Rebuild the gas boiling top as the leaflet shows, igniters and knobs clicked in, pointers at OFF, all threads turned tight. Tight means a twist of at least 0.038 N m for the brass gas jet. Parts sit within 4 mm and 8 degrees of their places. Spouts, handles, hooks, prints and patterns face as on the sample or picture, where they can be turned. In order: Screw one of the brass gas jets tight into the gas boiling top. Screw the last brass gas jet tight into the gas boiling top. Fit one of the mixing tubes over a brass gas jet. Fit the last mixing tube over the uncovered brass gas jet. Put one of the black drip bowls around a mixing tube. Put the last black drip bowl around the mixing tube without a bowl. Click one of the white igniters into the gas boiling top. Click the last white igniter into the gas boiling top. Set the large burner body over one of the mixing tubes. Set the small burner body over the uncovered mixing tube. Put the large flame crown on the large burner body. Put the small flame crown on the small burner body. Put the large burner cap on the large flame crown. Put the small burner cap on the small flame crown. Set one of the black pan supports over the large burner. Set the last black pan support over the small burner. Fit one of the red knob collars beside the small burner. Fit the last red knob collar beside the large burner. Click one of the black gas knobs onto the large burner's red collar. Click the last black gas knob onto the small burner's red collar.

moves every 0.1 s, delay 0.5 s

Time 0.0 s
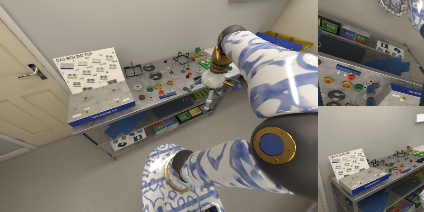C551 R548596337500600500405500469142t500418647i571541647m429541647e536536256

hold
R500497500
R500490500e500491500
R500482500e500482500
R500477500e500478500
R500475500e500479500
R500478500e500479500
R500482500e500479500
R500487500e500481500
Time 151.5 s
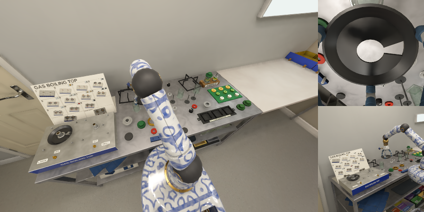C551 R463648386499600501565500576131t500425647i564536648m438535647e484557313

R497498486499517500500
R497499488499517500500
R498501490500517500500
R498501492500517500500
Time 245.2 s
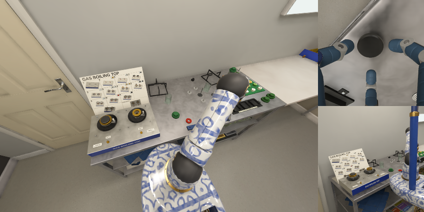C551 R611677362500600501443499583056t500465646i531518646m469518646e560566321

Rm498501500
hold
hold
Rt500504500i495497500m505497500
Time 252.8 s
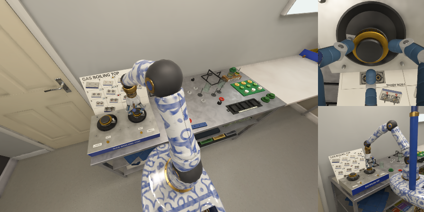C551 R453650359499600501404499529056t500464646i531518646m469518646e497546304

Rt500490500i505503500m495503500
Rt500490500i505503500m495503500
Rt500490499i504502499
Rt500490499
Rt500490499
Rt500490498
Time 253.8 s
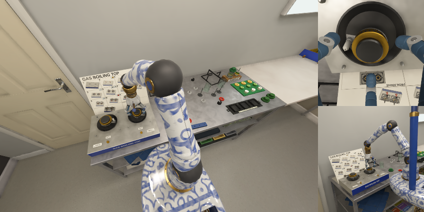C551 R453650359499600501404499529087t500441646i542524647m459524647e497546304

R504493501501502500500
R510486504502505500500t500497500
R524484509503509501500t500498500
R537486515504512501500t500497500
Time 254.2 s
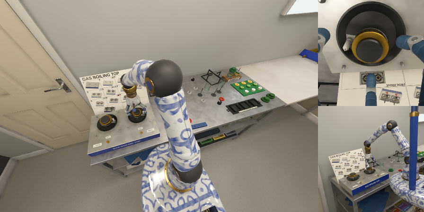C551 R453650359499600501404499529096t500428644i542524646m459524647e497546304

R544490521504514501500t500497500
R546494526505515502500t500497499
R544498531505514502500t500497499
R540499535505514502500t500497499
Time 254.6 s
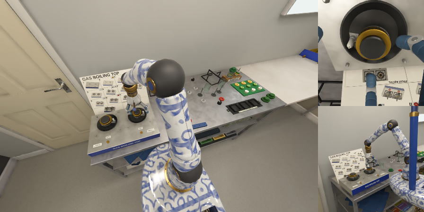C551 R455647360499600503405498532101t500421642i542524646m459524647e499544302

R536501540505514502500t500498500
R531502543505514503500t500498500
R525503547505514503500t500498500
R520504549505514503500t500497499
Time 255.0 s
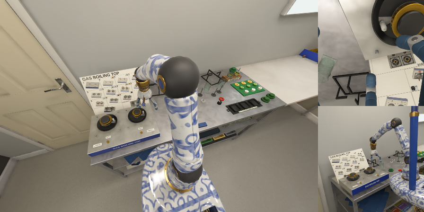C551 R473643369498600510414493550104t500417642i542524646m459524647e506541299

R514505551505513504500t500497499
R508506552505513504500t500497499
R503507553505513504500
R499507554505513504500t500498499
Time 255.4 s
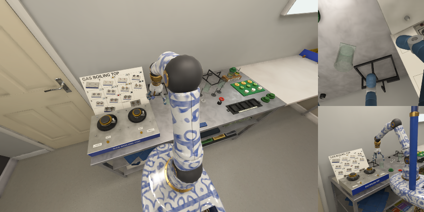C551 R489643387496598517427486567106t500414641i542524646m459524647e509544306

R495508553505513505500t500498499
R492511552506513505500
R489514551506513505500
R487516550505513506500t500499500
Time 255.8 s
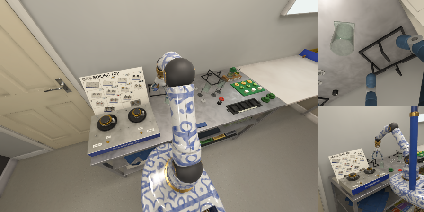C551 R496645409495597524443478579108t500410640i542524646m459524647e509553320

R488523542505512506500
R490529531505510505500t500499500
R492526517504506503500t500498499
R496519506
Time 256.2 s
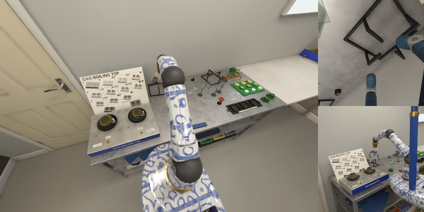C551 R496648430494595529460471587110t500408639i542524646m459524647e507570335

R498510501t500499500
Rt500502501
Rt500500501
R499500500500500500500
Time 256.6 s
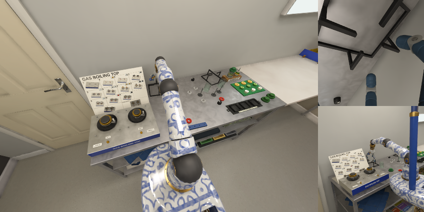C551 R491659451493593537481462591111t500407639i542524646m459524647e506594347

hold
Rt500497499
Rt500491494
R500504501t500490493
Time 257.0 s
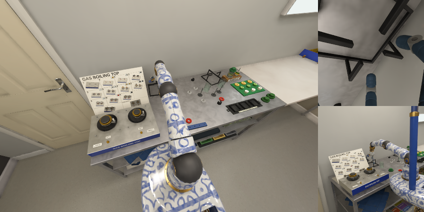C551 R490664453493592539483461590112t500404638i542524646m459524647e506597348

R500510501500501501500t500492494
R500516501t500495496
R500519500t500497498
R500516500
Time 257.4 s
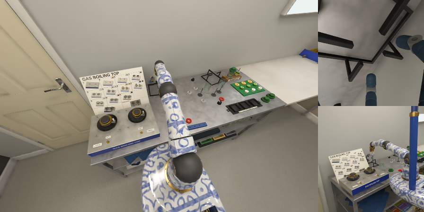C551 R490664453493592539483461590113t500403638i542524646m459524647e505598348

R500511499
R501506496499500500500
R501503494497500499500
R502500490496500499500
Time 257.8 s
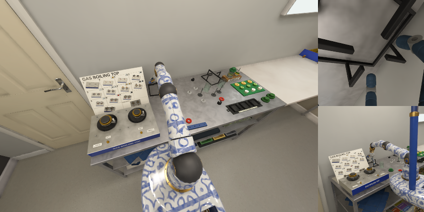C551 R490668453492592539484461591120t500392631i542524646m459524647e506600349

R503499486494500499500m499499499
R503497483493500499500i500499501m498498499
R503498483492500499500m498498498
R502498484492500499500
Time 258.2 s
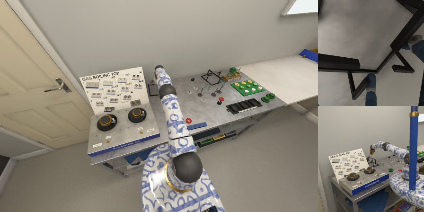C551 R490674452492592538485461591121t500391630i542524646m459524647e505601349

R502498487494500499500i499498500m499499500
R502498490496500499500i499499499m501500501
R502499493497500499500m502501502
R501499496498500499500i500500499
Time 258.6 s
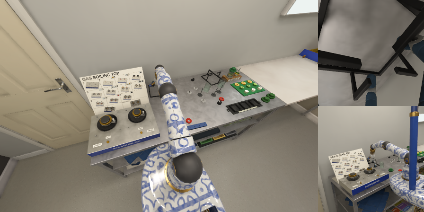C551 R491674448494595532484468593122t500391630i542525646m458525647e505598348

R500500499
Ri501500500
Ri502500500m500500499
Rt500523515i501500500
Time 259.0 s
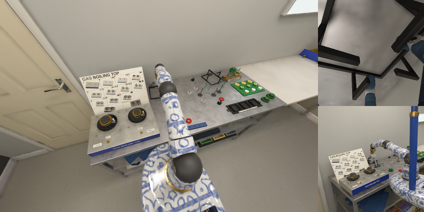C551 R492673441495598522483478596122t500391630i542524647m456524646e505596348

Rt500525515
Rt500523512
Rt500519507
Rt500525508i499498501m499498501
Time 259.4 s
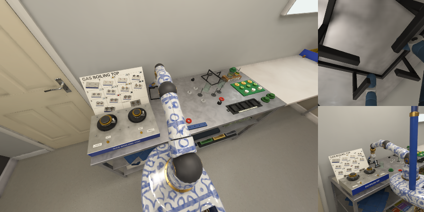C551 R492673440496598520483480596121t500391630i542524646m458525647e505597348

Rt500530507i498495501m499495501
Rt500533506i498490501m499489500
Rt500533504i497483500m500482499
Rt500533504i495478499m503479498
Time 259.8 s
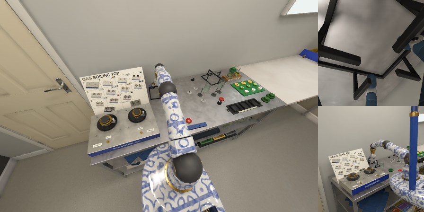C551 R492673440496598520483480596108t500412643i543526646m458526646e505597348

Rt500534503i492477497m506478497
hold
hold
hold
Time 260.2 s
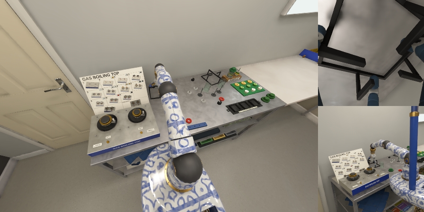C551 R492673439496598520483480597106t500424648i543532647m457532647e505597348

R500491500
R500481500
R500466500
R500453499501500500500
R500447499503499501500
R501445499504499501500
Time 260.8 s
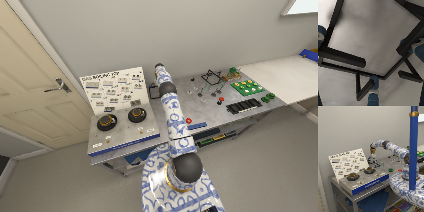C551 R492673440496598519483480597105t500424647i541532646m457531646e505597348

R501445497504498500500
R501446497505497500500
R501446496505497500500
R502446494505496500500
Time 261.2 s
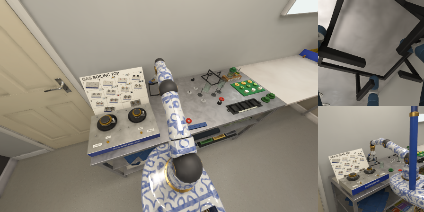C551 R492660439496598520483480596105t500424647i541532646m457531646e506592346

R502447492506496500500
R503447490505495500500
R503447486504494499500
R504450482503492498500
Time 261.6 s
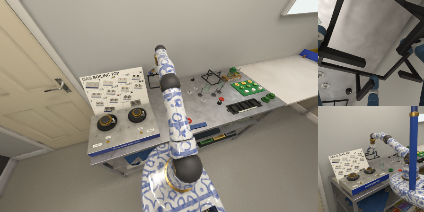C551 R493637439494596526480474594105t500424647i541532646m457531646e507580342

R504455473500489497500
R505464467496488497500
R503480469492489497500
R500495474490490497500
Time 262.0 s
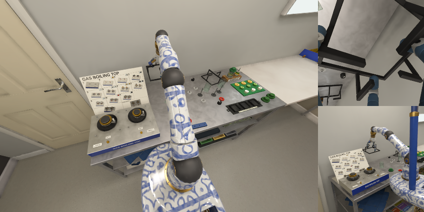C551 R493613436493594533474467591105t500424647i541531646m457531646e508570336

R498502477490491497500
R498504475490491498500
R494508467493488499500
R490514459497486499500e497463456
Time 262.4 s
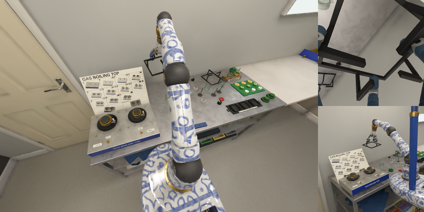C551 R495594425491595531459468586105t500424647i541531646m457531646e510561328

R484515453499485499500e497465452
R479516454499485500500
R475517458499485500500
R471516460499484500500
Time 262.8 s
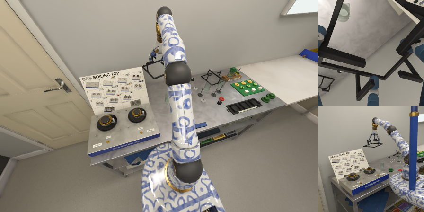C551 R495594413492598516446483582105t500424647i541531646m457531646e510559327

R467515462498485500500
R465516465498486500500
R463516468499485501500
R462516470499485501500
